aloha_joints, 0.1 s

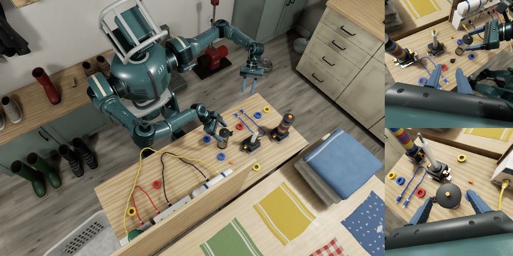R joints 92 -9 -107 90 -130 58 78, 438 209 139, 51 41 -76, 63 -78 0, 84. L joints 113 107 -99 115 -66 73 -39, 366 415 265, 44 -47 -77, -72 -69 1, 35. Torso joints 485. Base. Camera 862 -261 1264, -42 27 -87, 57 82 -1
[1.976, 1.874, -1.729, 2.002, -1.151, 1.277, -0.674, 0.32, 1.601, -0.152, -1.862, 1.572, -2.272, 1.005, 1.357, 0.76, 0.485, 0.000, 0.000, 0.000]

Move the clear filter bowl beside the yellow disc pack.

[1.976, 1.874, -1.730, 2.001, -1.151, 1.277, -0.675, 0.32, 1.557, -0.174, -1.887, 1.505, -2.299, 0.968, 1.340, 0.76, 0.485, 0.000, 0.000, 0.000]
